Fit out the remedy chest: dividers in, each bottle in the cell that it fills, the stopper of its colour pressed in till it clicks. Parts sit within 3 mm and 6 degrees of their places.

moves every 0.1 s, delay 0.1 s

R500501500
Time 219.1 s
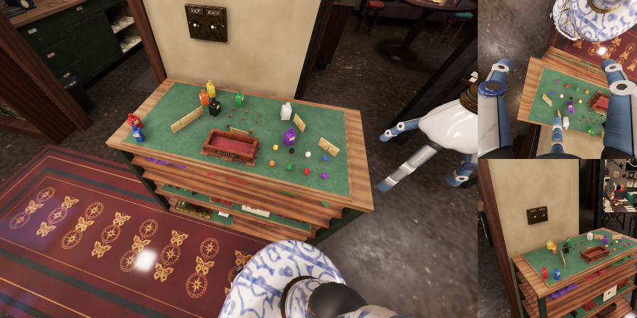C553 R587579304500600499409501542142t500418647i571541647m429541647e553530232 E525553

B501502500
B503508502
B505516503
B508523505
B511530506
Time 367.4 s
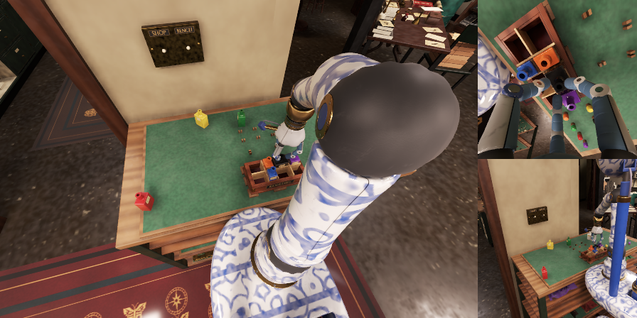C555 R536632348495600499569504573027t500479647i519511647m482510646e529529279 E485555

R451494486
R446497483499501500500
R443499482
R441501482500501500500
R441501482500501500500
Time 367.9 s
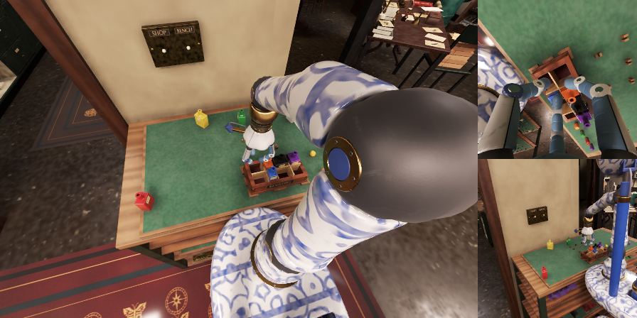C555 R510628341497600499569503572027t500479647i519511647m482510646e528529271 E485555

R440501482499501500500
R440502482499501500500
R440502482
R441502482500501501500
R441501482
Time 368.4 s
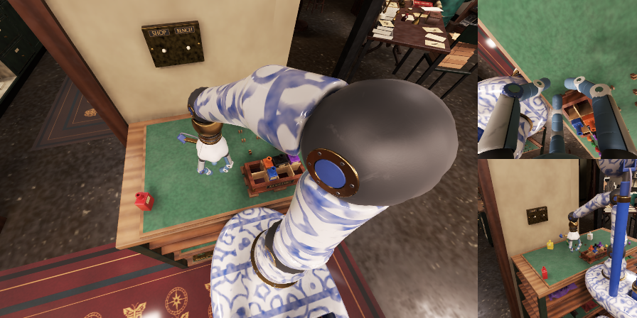C555 R477628331499600500571501571027t500479647i519511647m482510646e523529275 E485555

R440501482499501500500
R440502482499502500500
R441503483
R443503483
R445504483500500501500
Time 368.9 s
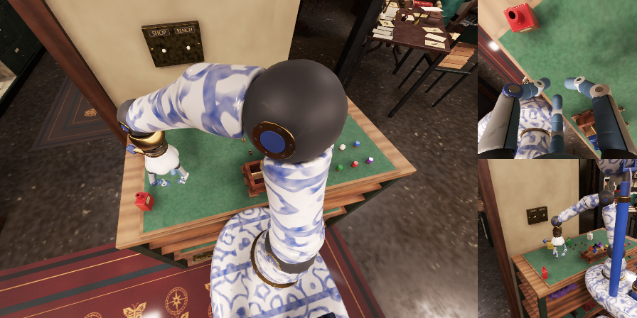C555 R445628321500600500572500569027t500479647i519511647m482510646e510532287 E485555

R451505486
R459506488
R470509492500501501500
R481514495
R490514497
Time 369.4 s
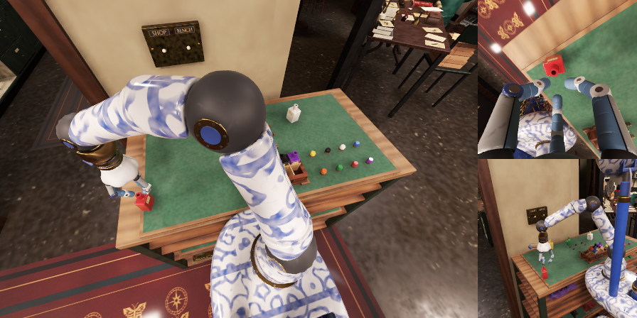C555 R421631314500600500573500569027t500478647i519511647m482510646e494539294 E485555

hold
R500502500
hold
hold
hold
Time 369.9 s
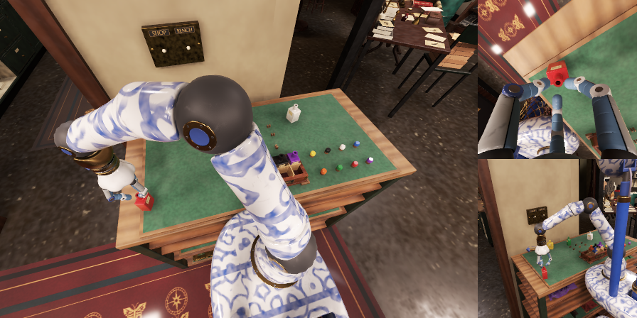C555 R418634313500600500573500568027t500478647i519511647m482510646e491541295 E485555

R501509501500499500500t500499500i501500500m499501500
R501516501
R500518501
R500516500
R500510500m499500500
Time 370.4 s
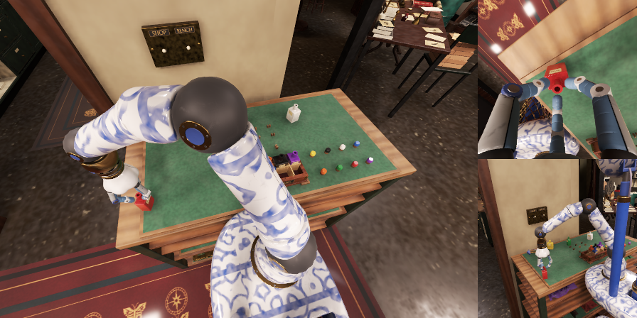C555 R418640313500600500572500569028t500478647i519511647m481511646e490542296 E485555

hold
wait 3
Rt500505500i496498500m504498500
hold
Rt500505500i496498500m504498500
Rt500505500i495498500m504498500
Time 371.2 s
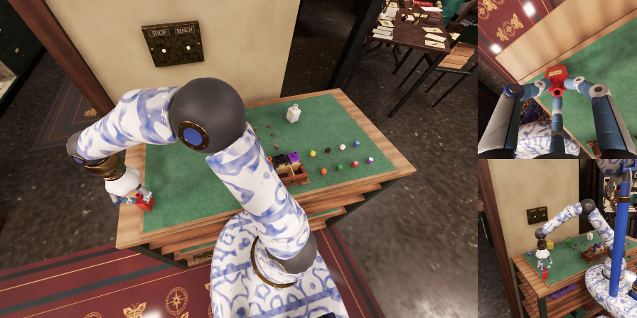C555 R418641313500600500572500569023t500481647i517510647m483510647e489543297 E485555

Rt500505500i496498500m504498500
Rt500503500i496497500m504497500
Rt500499500i495497500m504497500
Rt500503498i497498498m503498498
Rt500509496i491495495m508496495
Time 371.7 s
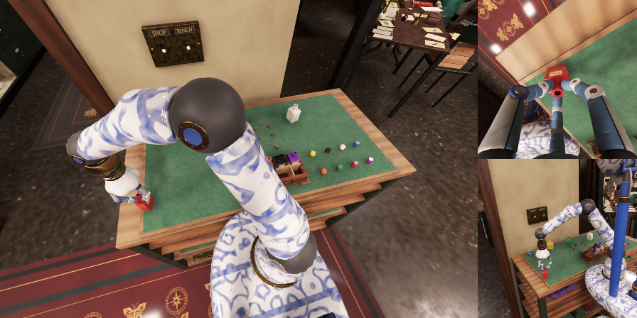C555 R418641313500600500572500569015t500484647i513508647m487507647e489543297 E485555

Rt500514494i487493491m513494492
R500495500t500514494i485491491m514493492
R501485500m514492492
R503476500500499500500t500511494
R505470501500497500500
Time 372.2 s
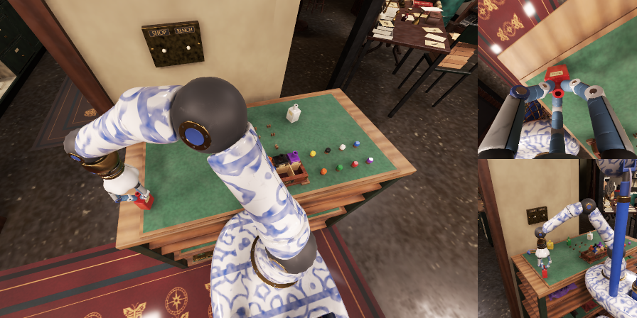C555 R418638313500600500572500569012t500487646i512508646m488507646e490542296 E485555

R510469502500494500500
R516472503500492500500
R523476504500489499500
R530480505500484499500
R539483508500477500500
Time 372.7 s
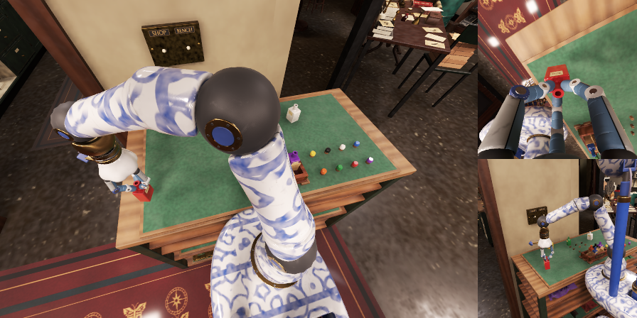C555 R426622315499600500563500578012t500487646i512508646m488507646e500536291 E485555

R549487510500470500500
R556491511500464500500
R558496511500462499500
R558499511500462499500
R558501512500462499500
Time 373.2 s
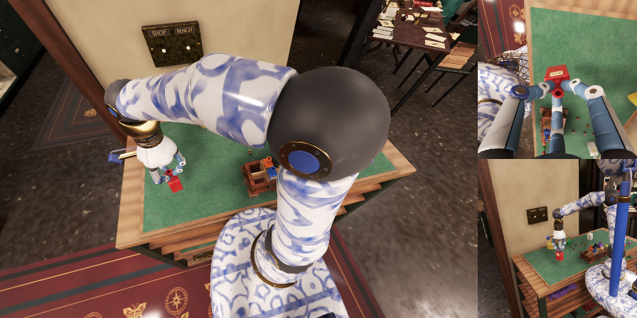C555 R453616320499600500509500600012t500487646i512508646m488507646e519530278 E485555

R559501512500462499500i486490491m515493492
R559501512500462499500
R559501512500462498500
R559501512500463498500
R558502511500468498500
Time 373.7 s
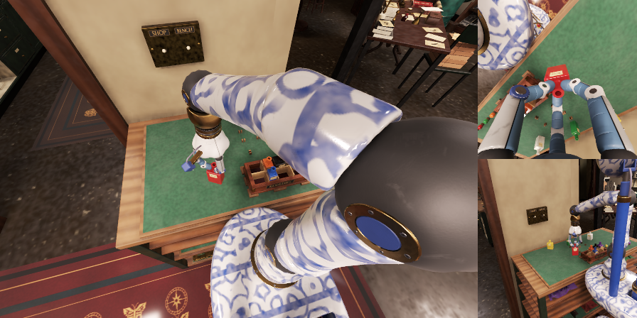C555 R485616326499600499440501580012t500487646i512507646m488507646e529529263 E485555

R555503511500476498500
R548504510500485499500
R541506509500491499500
R531509506
R521512504
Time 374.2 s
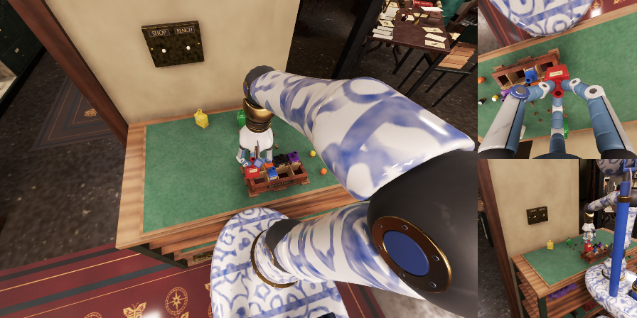C555 R512617331500600498414501550012t500487646i513507646m488507646e534530258 E485555

R511511503
R504506501
R501502500501500499500
hold
R500501501
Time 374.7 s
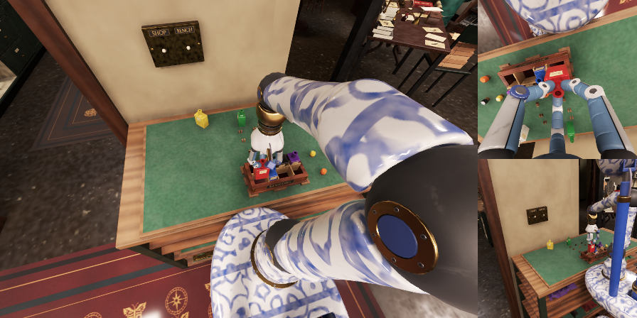C555 R519621332501600498413502550012t500487646i513507646m488507646e534530259 E485555

R500501501
hold
hold
R501505500500498501500
R502510501500496501500
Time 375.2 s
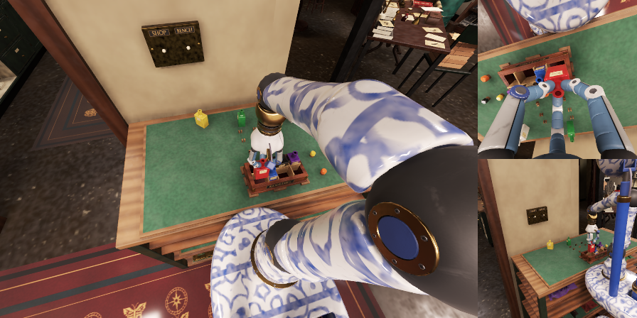C555 R519621332501600499413502550012t500487646i513507646m488507646e533530259 E485555

R501512501500497501500
R500511500
hold
R500502500
hold
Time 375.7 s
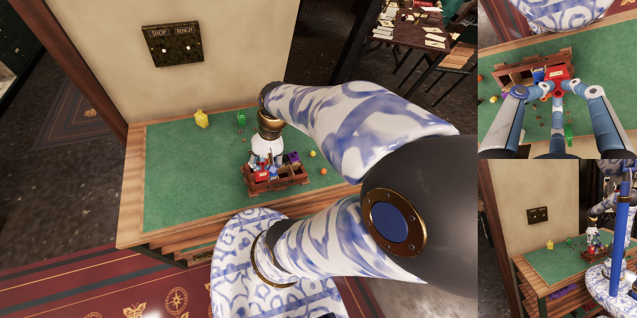C555 R519626332500600499411500546012t500487646i513507646m488507646e533530261 E485555

hold
hold
R500504500500499500500t500511495i485490490m514493492
R500507500
R501508502
R502507504
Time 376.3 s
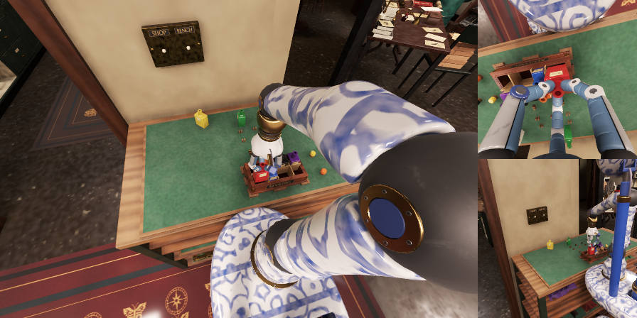C555 R519627332500600499411500546012t500487646i512507646m488507646e533529261 E485555

R501507503
R500508501
R500511499
R500513498
R500515499
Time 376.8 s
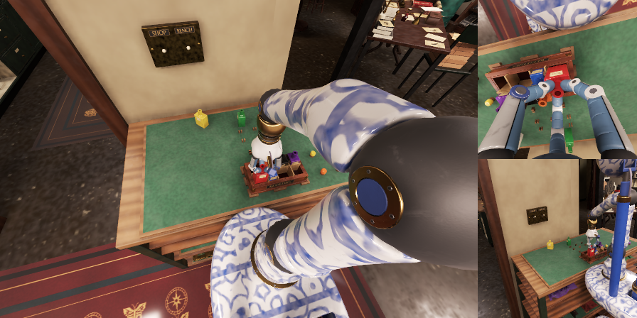C555 R519631333500600499411500545012t500487647i512507646m488507646e532529265 E485555

R500514500
R500511500
R500508500
R500505500
hold
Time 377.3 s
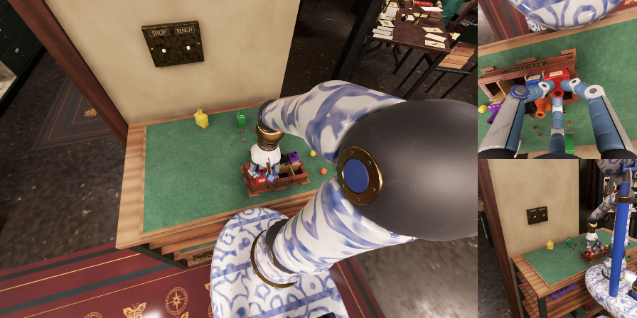C555 R519638333500600499411500545012t500487647i512507646m488507646e530529268 E485555

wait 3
Rt500506498i492495496m507496497
Rt500501500i499500500m501500500
Rt500499500i501500500m499500500
Rt500498500i501500500m499501500
Rt500497499i501500499m498501499
Rt500497499i502501499m498501499
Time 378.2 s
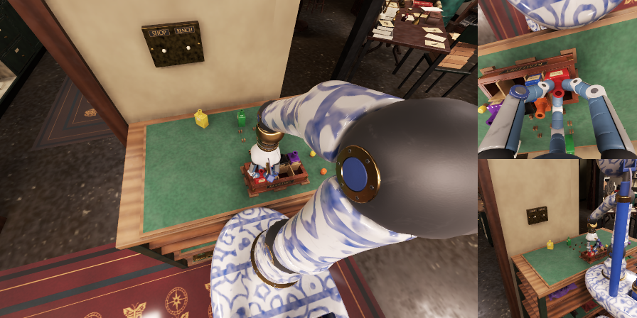C555 R519638333500600499411500545015t500485647i514509647m487508647e530529268 E485555

Rt500495500i505502500m495502500
Ri505502500m496502500
Ri502501500
Rm499501500
R500495500t500499500
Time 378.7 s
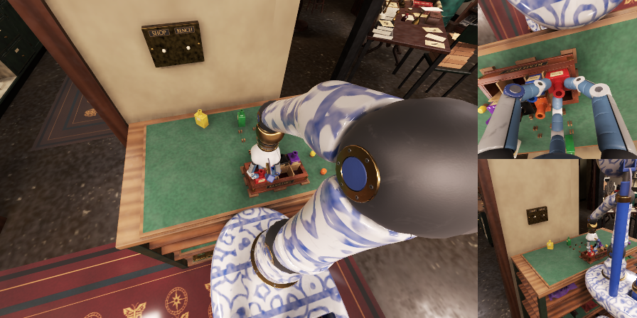C555 R519638333500600499411500545025t500480647i519510646m482510646e530529269 E485555

R500485500m500500501
R498481510500499500500
R495483526500498500500
R491489541500495500500
R489494549500491500500
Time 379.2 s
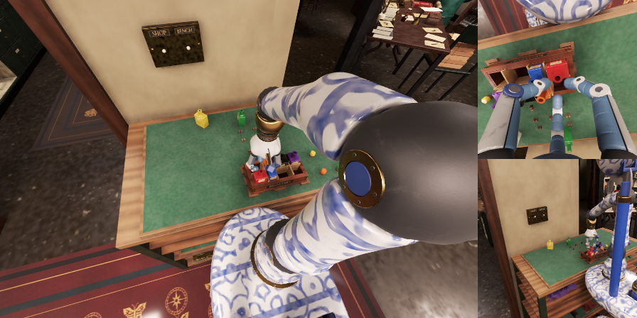C555 R518630338500600499410500544026t500479647i518510646m482511647e530529269 E485555

R489497554500487500500
R488499558501485500500
R488501560502484500500
R488502560502483500500
R488502560502483501500
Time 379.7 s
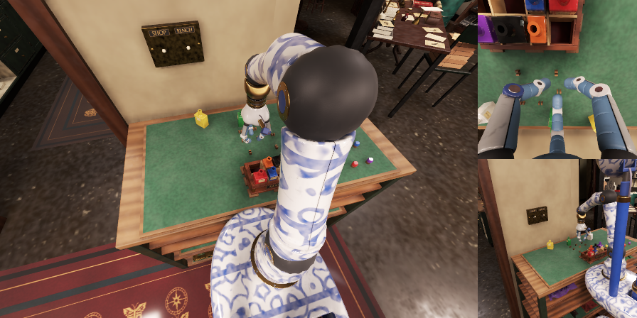C555 R512628368500600498402501522026t500479647i518510646m482511647e521533296 E485555

R487502560501483501500
R488503558502485500500
R489504555502487500500
R491505548502491500500
R492506541501495501500
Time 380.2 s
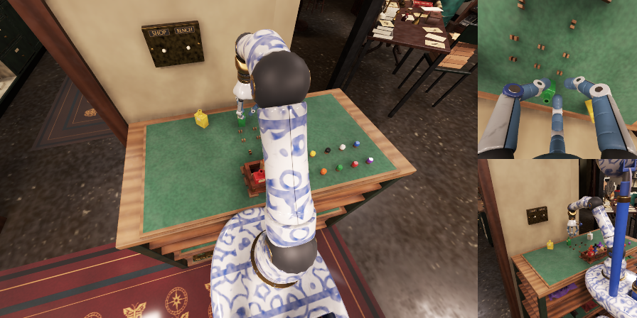C555 R505628400501600499400500492026t500479647i518510646m482511647e515548323 E485555

R494509530501498501500
R496515520
R498513510
R499507503
hold
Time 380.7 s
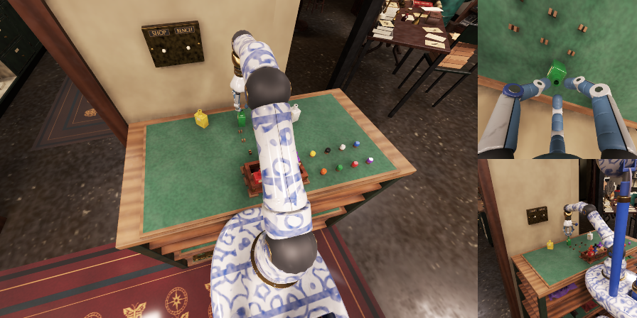C555 R503634415500600499401500488026t500479647i518510646m482511647e514561335 E485555

R500501500
hold
hold
hold
R501508499500499500500t500498500i501501500m499501500
R502515499
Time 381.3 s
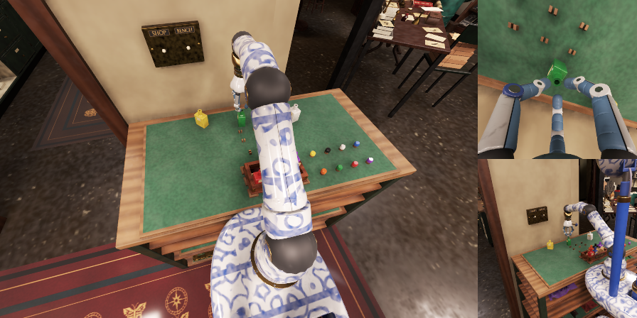C555 R502634415500600500401500488026t500479647i518510646m482511647e514561335 E485555

R502517499t500499500
R501515500
R500510500
hold
hold
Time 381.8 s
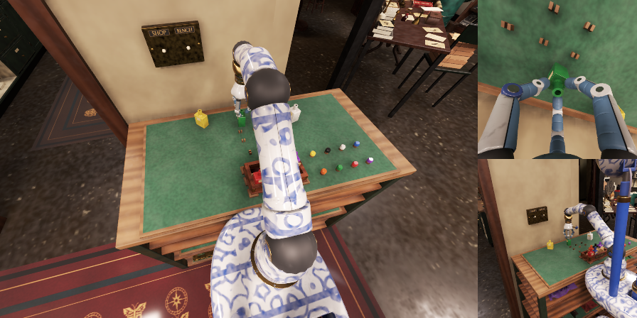C555 R503641415500600500401500487029t500478647i519511646m481511647e514562336 E485555

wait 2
Rt500505500i496498500m505497500
hold
Rt500505500i496498500m505497500
Rt500505500i496498500m505497499
Rt500505500i496498500m505497499
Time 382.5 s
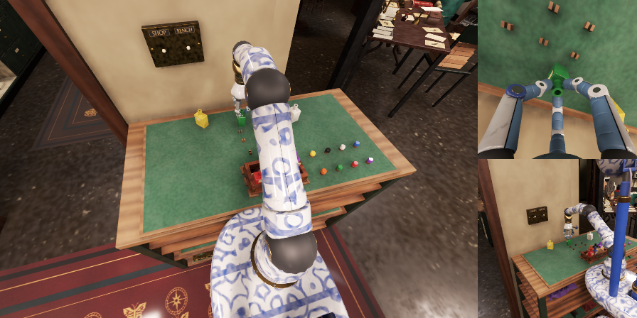C555 R503641415500600500401500487019t500483647i516509646m486509647e514562336 E485555

Rt500505500i496498500m505497500
Rt500500499i498499500m500499500
Rt500505497i495497497m506496496
Rt500509495i489493493m512493492
Rt500513494i486491491m516491490
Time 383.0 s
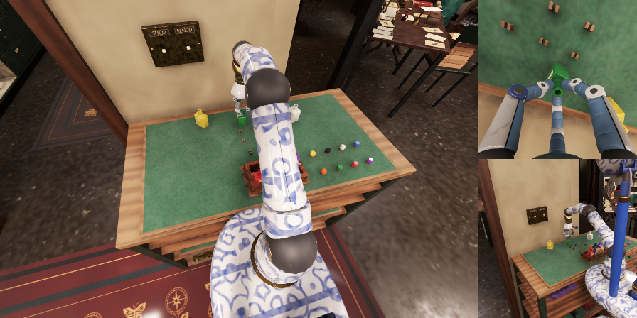C555 R503641415500600500401500487014t500485646i513508646m488507647e514562336 E485555

R500495500t500511495i488493493m513493493
R500485500t500508496i491495495m510495495
R501476498
R502471497500502500500i491494495
R504468495500504500500t500509496i489493494m512494494
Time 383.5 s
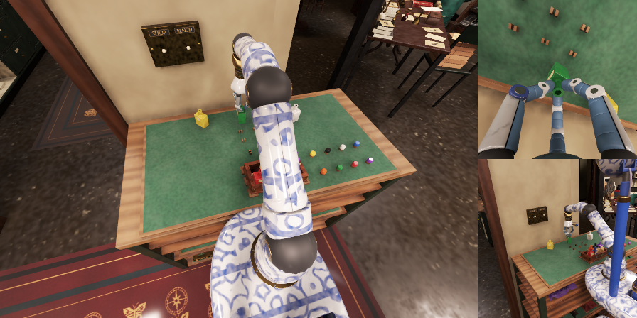C555 R503633415500600500401500487012t500486646i513508646m488507646e514560335 E485555

R506469491500506500500t500510495i487492492m513493492
R509471488500509500500t500511495i486491492m515492492
R512474484500511500500
R516477478499515500500
R521478470499520500500
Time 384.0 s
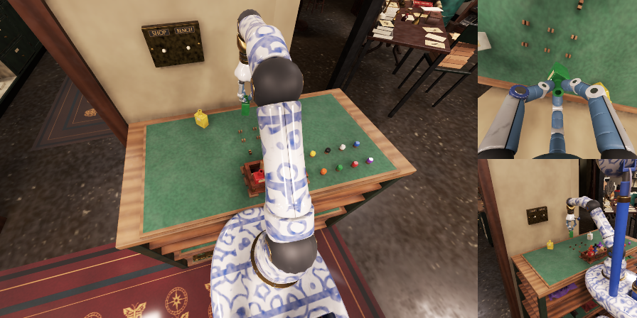C555 R508617408500600501400500504012t500487646i513508646m489506646e516552328 E485555

R527482462499525500500
R531487456499528500500
R533493453499530500500
R534498451499531500500
R535500451499531500500
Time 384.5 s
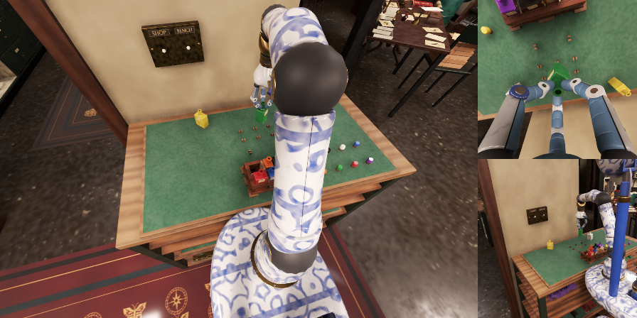C555 R524609385499600501415499552012t500487646i513508646m489506646e522537307 E485555

R535500452499530500500
R535501452499530500500
R535501451499529500500
R534502452499526499500
R532504454498521499500
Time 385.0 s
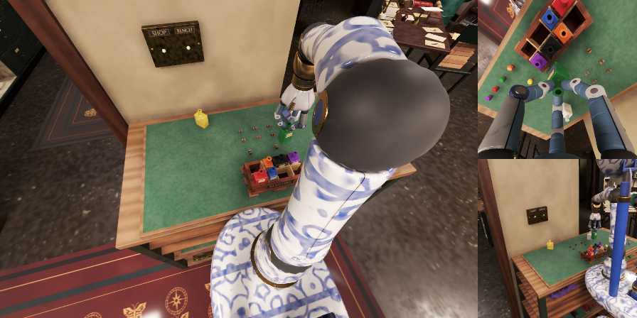C555 R543609359499600501456498590011t500487646i513508646m489506646e529530282 E485555

R528509461498514500500
R521518472499507500500
R513523483499503499500
R506523492
R502518498
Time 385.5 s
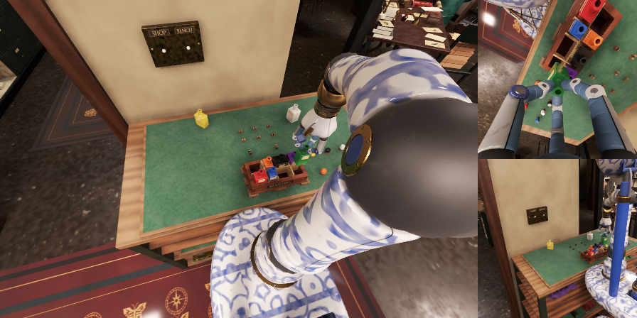C555 R554617342500600500474500596011t500487646i513508646m489506646e532529269 E485555

R500509500500500500500
R500502500
hold
hold
hold
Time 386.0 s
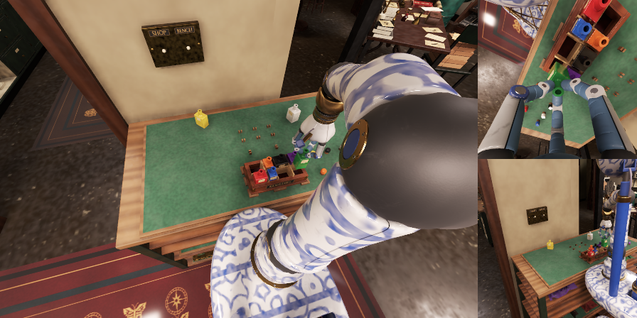C555 R554620342500600500474500596011t500487646i513508646m489506646e532529270 E485555

R501505499500498499500
R501510498500495499500m514494491
R501512498
R501511499
R500507500
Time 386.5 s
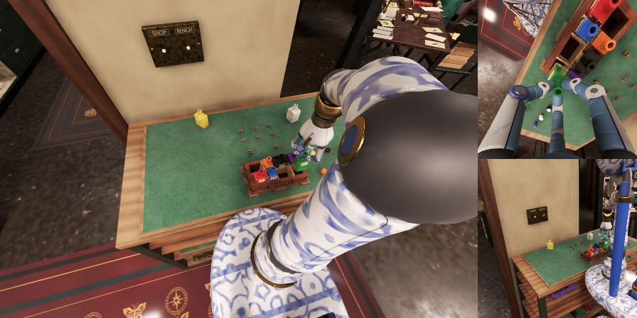C555 R555624341501600500469500595011t500487646i513508646m489507646e532529271 E485555

R500503500
hold
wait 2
R499501500
R499502499499501501500
R499504499
